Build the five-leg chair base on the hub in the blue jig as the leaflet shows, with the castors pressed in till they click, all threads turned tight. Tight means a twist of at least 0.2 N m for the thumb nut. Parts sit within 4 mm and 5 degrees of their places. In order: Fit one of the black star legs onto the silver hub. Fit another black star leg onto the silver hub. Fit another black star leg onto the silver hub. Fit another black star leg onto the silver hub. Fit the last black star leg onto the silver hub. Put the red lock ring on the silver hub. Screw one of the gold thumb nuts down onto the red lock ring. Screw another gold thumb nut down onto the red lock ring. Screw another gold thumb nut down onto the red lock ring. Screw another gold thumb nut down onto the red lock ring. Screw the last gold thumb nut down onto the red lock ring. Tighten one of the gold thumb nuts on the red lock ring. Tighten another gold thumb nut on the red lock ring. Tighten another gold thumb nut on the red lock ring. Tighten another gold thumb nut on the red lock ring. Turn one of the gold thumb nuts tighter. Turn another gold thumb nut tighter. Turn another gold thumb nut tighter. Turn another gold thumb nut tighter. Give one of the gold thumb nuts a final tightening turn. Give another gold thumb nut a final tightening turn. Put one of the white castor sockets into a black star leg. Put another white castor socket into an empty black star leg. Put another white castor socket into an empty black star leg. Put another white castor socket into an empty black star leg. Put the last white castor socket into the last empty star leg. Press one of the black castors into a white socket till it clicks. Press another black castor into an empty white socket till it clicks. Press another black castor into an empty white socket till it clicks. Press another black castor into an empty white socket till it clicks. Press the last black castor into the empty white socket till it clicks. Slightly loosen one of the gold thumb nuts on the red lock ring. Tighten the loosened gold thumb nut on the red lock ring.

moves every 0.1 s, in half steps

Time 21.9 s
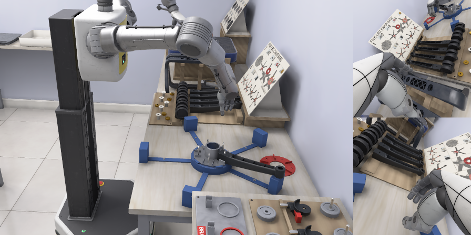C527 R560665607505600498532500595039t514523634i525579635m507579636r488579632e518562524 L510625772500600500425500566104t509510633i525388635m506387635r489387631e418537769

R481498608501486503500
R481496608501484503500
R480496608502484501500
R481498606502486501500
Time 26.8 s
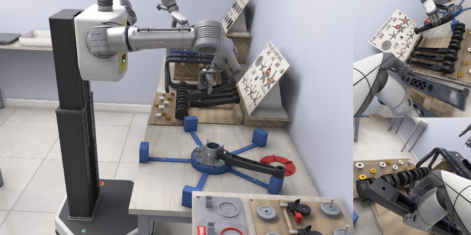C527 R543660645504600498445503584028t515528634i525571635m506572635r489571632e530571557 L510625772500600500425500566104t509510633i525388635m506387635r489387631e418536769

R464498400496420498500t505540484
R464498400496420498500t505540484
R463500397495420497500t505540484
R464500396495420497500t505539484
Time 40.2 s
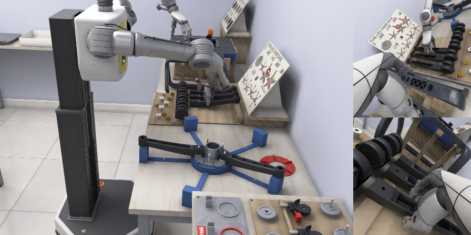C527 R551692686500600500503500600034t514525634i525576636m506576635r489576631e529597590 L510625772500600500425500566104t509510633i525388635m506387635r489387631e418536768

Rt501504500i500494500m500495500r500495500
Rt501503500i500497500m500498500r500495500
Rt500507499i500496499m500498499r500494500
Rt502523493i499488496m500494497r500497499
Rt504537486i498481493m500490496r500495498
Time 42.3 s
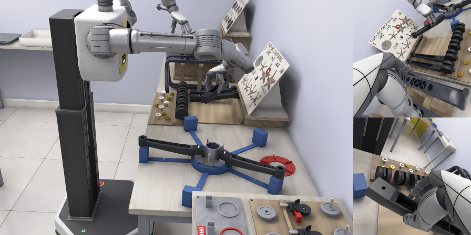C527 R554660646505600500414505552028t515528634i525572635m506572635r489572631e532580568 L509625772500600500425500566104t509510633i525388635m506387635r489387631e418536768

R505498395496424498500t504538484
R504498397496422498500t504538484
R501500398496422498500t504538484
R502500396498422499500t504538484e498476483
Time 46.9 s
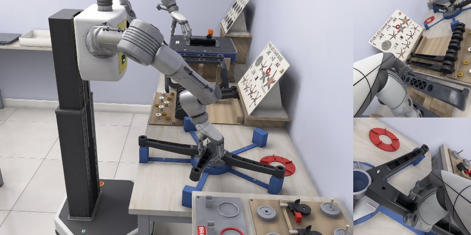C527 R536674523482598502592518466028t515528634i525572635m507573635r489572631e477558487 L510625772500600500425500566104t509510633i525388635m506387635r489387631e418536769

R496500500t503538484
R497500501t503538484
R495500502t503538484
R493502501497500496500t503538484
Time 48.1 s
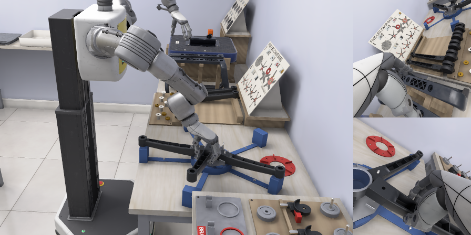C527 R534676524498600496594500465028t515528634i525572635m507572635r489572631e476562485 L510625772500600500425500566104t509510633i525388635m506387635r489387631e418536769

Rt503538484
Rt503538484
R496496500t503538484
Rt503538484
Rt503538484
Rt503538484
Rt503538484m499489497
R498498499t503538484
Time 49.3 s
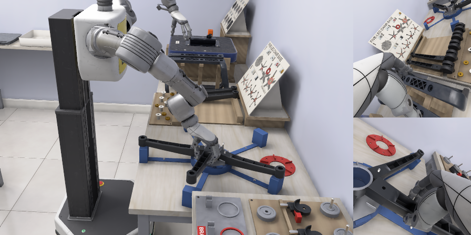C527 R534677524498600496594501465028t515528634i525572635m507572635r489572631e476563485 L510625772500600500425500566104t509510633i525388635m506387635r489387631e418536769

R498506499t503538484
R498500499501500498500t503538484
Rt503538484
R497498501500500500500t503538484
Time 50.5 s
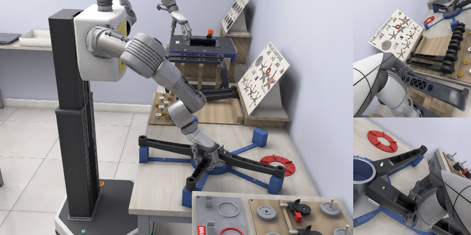C527 R534684524498600497594500465028t515528634i525572635m507572635r489572631e479567486 L509625772500600500425500566104t509510633i525388635m506387635r489387631e418537769

R498514499t503538484e510510503
R496508498t503538484e506504501
Rt503538484
Rt503538484
Rt503538484
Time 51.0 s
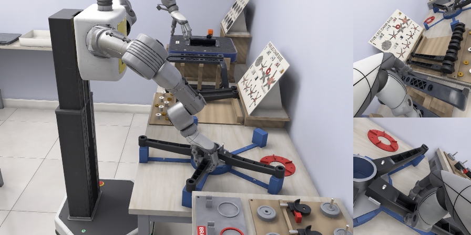C527 R534686524499600497594500465028t515528634i525572635m507572635r489572631e480568486 L509625772500600500425500566104t509510633i525388635m506387635r489387631e418536769

R498502499t502530489i498483495m499492497r501495498 L500500496t500498500i500502500m500502500r500502500
R498500499t500510498i499494499m500497499r500498499 L511506488500506500500t501495501i500505501m500505500r500505500
Rt500499500i500501500m500501500r500501500 L527516476500512500500t501492500i500508500m500508500r500508500
R498498499 L549526461500518500500t502491500i500509500m500510500r500510500
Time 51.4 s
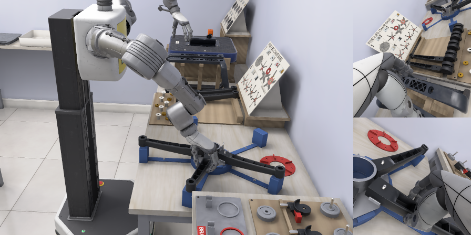C527 R534686524499600497594500465030t515527634i525573635m507573635r489573631e481568486 L512627769500600500428500569096t510505634i525393636m506392635r489392631e421538771

Ri500501500m500501500r500501500 L560536449500522500500t502490500i500510500m500511500r500511500
R498498499t500500499r500501500 L565540440501526498500t502490500i500510500m500511500r500511500
R498494499t500498500i500503500m500503500r500503500 L563542434501528498500t502489500i500511500m500511500r500511500
R498476499t499495500i500506500m500505500r500505500 L559542430501530498500t502489500i500511500m500511500r500511500
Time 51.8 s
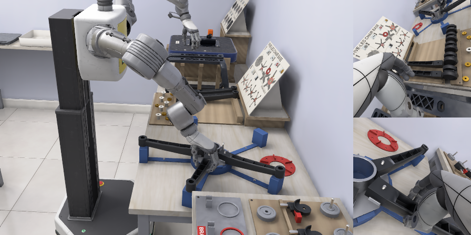C527 R534685524499600497594500465033t514525634i525575636m507575636r489575631e480568486 L527636757499600500442500582070t512492634i525406636m506406635r489406631e436548777

R498452499i500505500m500504500 L555542425499528497500t502489500i500511500m500511500r500511500
R496428498t500498500i500502500 L550544422498528499500t502489500i500511500m500511500r500511500
R496412498t500501500i500499500 L544542419500528500500t501491500i500505500m500505500r500505500
R497404501 L539542417501528498500t500498500i500505500m500505500r500505500
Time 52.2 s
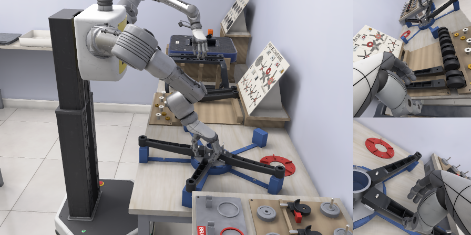C527 R534671523499600497594500465041t514522634i525579635m507579636r489579631e472560484 L538645741499600500461500592044t514479634i525419636m506419635r489418631e453562780

R498402499 L534544414499528497500t500498500
R496402495 L529544411499530497500i500503500m500502500
R491404491502502501500 L526542412501528498500t501487498i500508498m500504499
R478410474502506501500 L526542412501528498500t500499500i501500500m500501500e579556477
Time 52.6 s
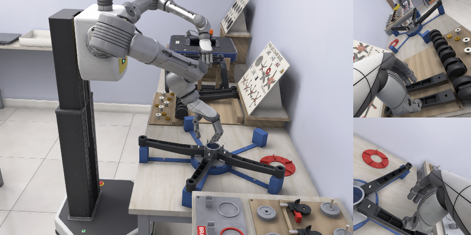C527 R533650523499600497593500464039t514523634i525578635m507579636r489579631e457553481 L545655722499600500482500598037t514476634i525423635m506422635r489421631e468575779

R462420454502512501500 L522544414498528499500i500498500e580554471
R447438434502516501500 L519550424498524499500e570552472
R439456423503520499500 L515556440501518498500m500499500
R435464419503520499500e380534498 L509560459501512498500
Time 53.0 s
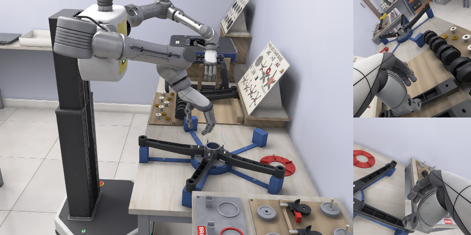C527 R523637510499600498589500454039t514523634i525578635m507579636r489579631e431555478 L550667706499600500500500600039t514477634i525422635m506422635r489421631e483586773

R432464419500520500500 L504560477
R432464419500522500500 L501546489499502497500
R436466421500522500500 L499532497
R443470430502518501500e425526520 L499518502500502500500
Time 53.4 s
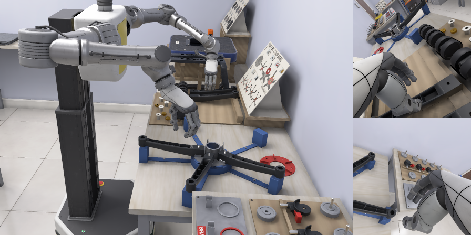C527 R510629493500600499581499441039t514523634i525578635m507579636r489579631e407563481 L551677702500600500503500600039t514477634i525421635m506422635r489421631e487593770

R452474442502516501500e440524517
R464480457500512500500
R474486472498508499500
R487492486 L497498501
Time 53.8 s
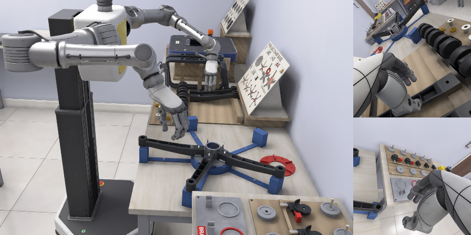C527 R502625483501600500575500434039t514523634i525578635m507579636r489579631e396567485 L551678703499600500503500600039t514477634i525421635m506422635r489421631e487594770

hold
hold
R497500501
hold
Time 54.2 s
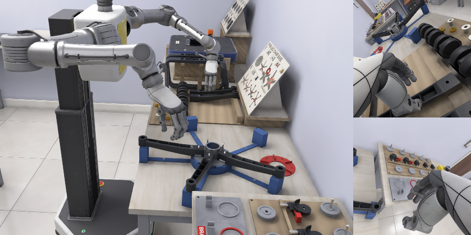C527 R502625482501600500575500434039t514523634i525578635m507579636r489579631e396567485 L551678703500600500503500600039t514477634i525421635m506422635r489421631e487594770

hold
L498498504
L498500504
R498498504 L498500504
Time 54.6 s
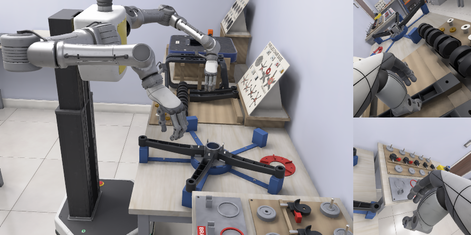C527 R501625482501600500575500434039t514523634i525578635m507579636r489579631e396567485 L551678703500600500503500600039t514477634i525421635m506422635r489421631e487594770

hold
R497498501
hold
L500508500
L500526500501498498500
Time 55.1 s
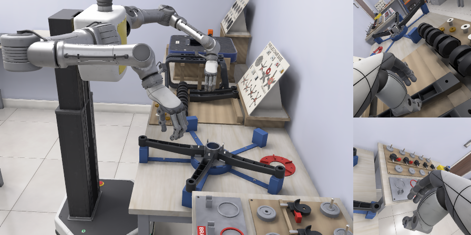C527 R501625482501600500575500434039t514523634i525578635m507579636r489579631e396567485 L551678703500600500503500600039t514477634i525421635m506422635r489421631e487594770

L500542500
L500550500
L502546501
L498536499e507516492
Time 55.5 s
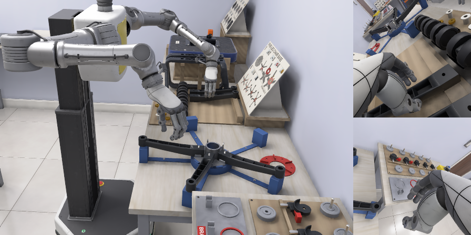C527 R501625482500600500575500434039t514523634i525578635m507579636r489579631e396567485 L552689703500600500503500600039t514477634i525421635m506422635r489421631e488600768

L497522501
L497508501
hold
hold
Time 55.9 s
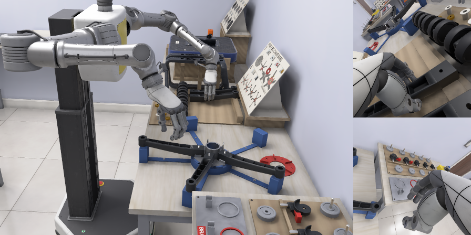C527 R501625482501600500575500434039t514523634i525578635m507579636r489579631e395567485 L552692703500600500502500600039t514477634i525421635m506422635r489421631e489601767

Lt500499500i500501500m500501500r500502500
Lt501496500i500504500m500505500r500505500
Lr500505500
Li500504500m500505500r500505500
Lt500500501i500504500m500505500r500505500
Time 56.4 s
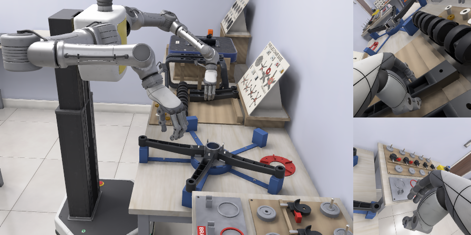C527 R501625482500600500575500434039t514523634i525578635m507579636r489579631e396567485 L552692703500600500502500600032t515474634i525425635m506426635r489426631e489601767

Lt500502500i500504500m500499500r500501500
Li500505500m500499500r500499500
Lt500498500i501500500m500501500r500501500
Lt502482496i499507498m500507498r500503499
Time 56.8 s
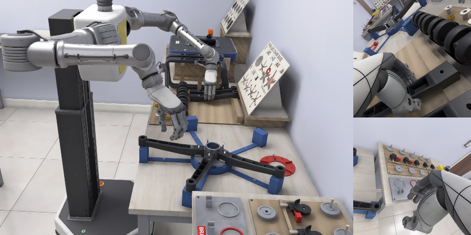C527 R501625482501600500575500434039t514523634i525578635m507579636r489579631e396567485 L552692703500600500502500600033t514476634i525428636m506426635r489427632e489601767

Lt504467490i498515495m500511497r500505499
L498496499t505458483i497522492m500512495r500506498
L498476499t504460484
L499452502t504461484i498523492m499513495r500506498
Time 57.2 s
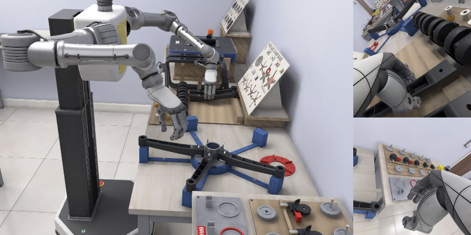C527 R501625482500600500575500434039t514523634i525578635m507579636r489579631e396567485 L552690703500600500502500600028t515472634i524428635m507428635r489428631e489600768

L499426502t504461484
L500410500t504461484
L499400497t504461484
L500404488t504461484i497522492e496448507
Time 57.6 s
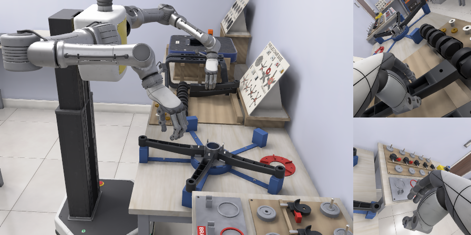C527 R501625482500600500575500434039t514523634i525578635m507579636r489579631e395567485 L552673703500600501502499600028t515472634i525429635m506428635r489428631e486591771

L506420460501494498500t504461484
L510444428503490499500t504461484
L514470405503488499500t504461484m500513495
L515488394503486499500t504461484
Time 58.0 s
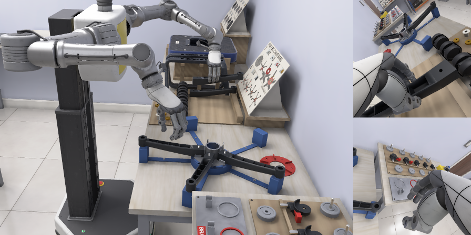C527 R501625482500600500575499434039t514523634i525578635m507579636r489579631e396567485 L554660689501600502496498600028t515472634i524429635m506428635r489429631e492587768

L514496391503486499500t504461484
L514496391504486497500t504461484e563514448
L513498393504484497500t504461484e565516440
L514498391504484497500t504461484e562522436
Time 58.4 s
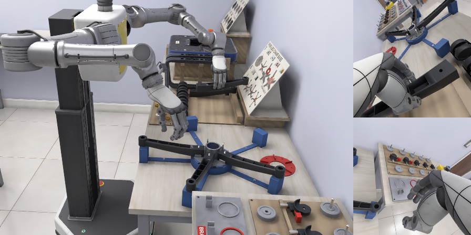C527 R501625482500600500575500434039t514523634i525578635m507579636r489579631e395567485 L558660666500600506485494599028t515472634i524429635m506428635r489429631e505590757

L514498391502486496500t503461484e562524429
L516496392502486496500t503461484
L513498393503486499500t503461484
L515498394503486499500t503461484
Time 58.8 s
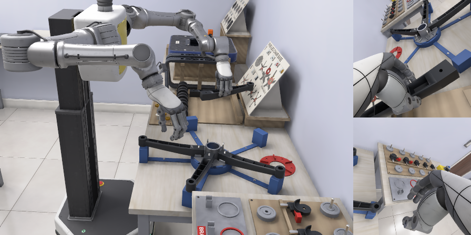C527 R501625482500600500575500434039t514523634i525578635m507579636r489579631e395567485 L562660643499600509475491596028t515472634i524429635m506428635r489429631e518595740

L515498394504486497500t503461484
L516498392504484497500t503461484
L513498393503484499500t503461484
L514498391503486499500t503461484
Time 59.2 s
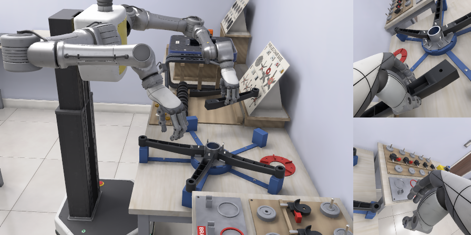C527 R501625482500600500575500434039t514523634i525578635m507579636r489579631e395567485 L565660622497599512465488593028t515472634i524429635m506428635r489429631e528599720

L515498394504486497500t503461484
L516498392504486497500t503461484e522502389
L516498392501486498500t503461484e517500382
L517496395504486497500t503461484
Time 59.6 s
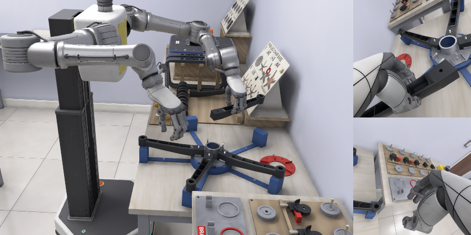C527 R501625482500600500575500434039t514523634i525578635m507579636r489579631e395567485 L569660596495599514455485588028t515472634i524429635m506428635r489429631e533600696

L514498396504484497500t503461484
L514504400503486499500t503461484
L512520420501488498500t502461484
L507536442501492498500t502461484
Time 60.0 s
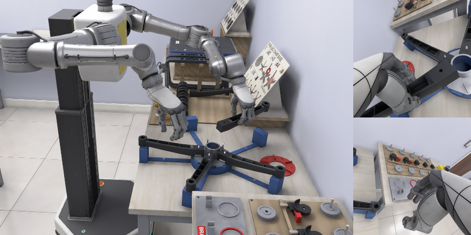C527 R501625482500600500575500434039t514523634i525578635m507579636r489579631e395567485 L572662575493598516446482582028t515472634i524429635m506428635r489429631e532601671

L505538471t502461484
L500532491499498497500t502461484
L499518502t502461484
Lt502461484
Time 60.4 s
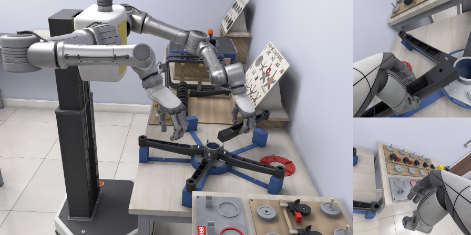C527 R501625482500600500575500434039t514523634i525578635m507579636r489579631e395567485 L573669571493598516444482581028t515472634i524429635m506428635r489429631e530605665

Lt502461484
Lt502461484
Lt502461484
Lt502461484
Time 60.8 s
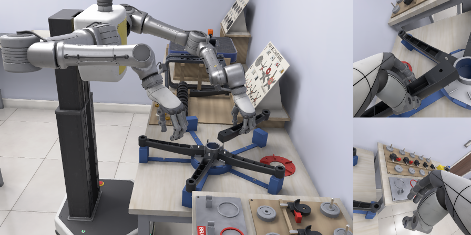C527 R501625482500600500575500434039t514523634i525578635m507579636r489579631e395567485 L573670571493598516444483581028t515472634i524429635m506428635r489429631e530605665

L498496504t502461484
L500496504t502461484
Lt502461484
L498496504t502461484
Lt501461484
Lt501461484
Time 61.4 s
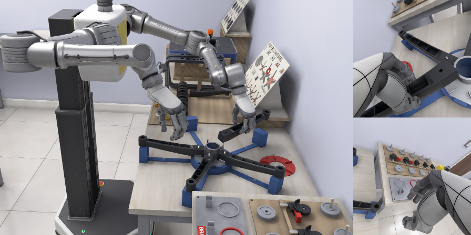C527 R501625482500600500575500434039t514523634i525578635m507579636r489579631e395567485 L573669571493598516444483581028t515472634i524429635m506428635r489429631e530605666

L496500503t501461484
L499508502501502498500t501461484
L501512503t501461484
L501512503501502498500t501461484
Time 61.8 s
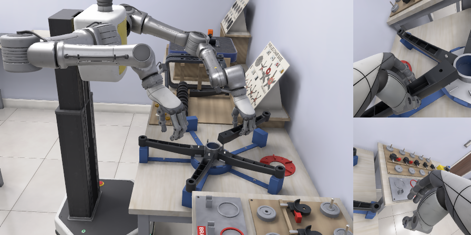C527 R501625482500600500575500434039t514523634i525578635m507579636r489579631e395567485 L574672571494598517445482581028t515472634i524429635m506428635r489429631e529606665

L498510504501502498500t501461484
L496506503t501461484
L496502503t501461484
L496500503t501461484
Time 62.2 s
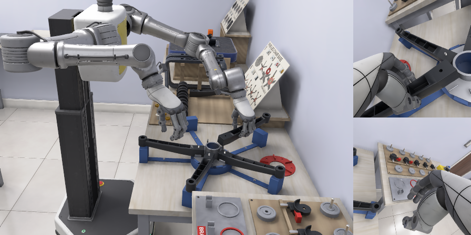C527 R501625482500600500575500434039t514523634i525578635m507579636r489579631e395567485 L574674571494598517445482582028t515472634i524429635m506428635r489429631e529607665

L496500503t501461484e500496491
L498500504t501461484
L497498505500500500500t501461484
Lt500461484
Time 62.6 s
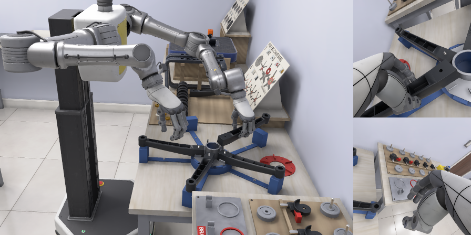C527 R501625482500600500575500434039t514523634i525578635m507579636r489579631e395567485 L573674572494598517445482582028t515472634i524429635m506428635r489429631e529607665

L497500505496500498500t500461484
L496500507490500492500t500461484
L494500511483500489500t500461484
L491500511479500488500t500461485
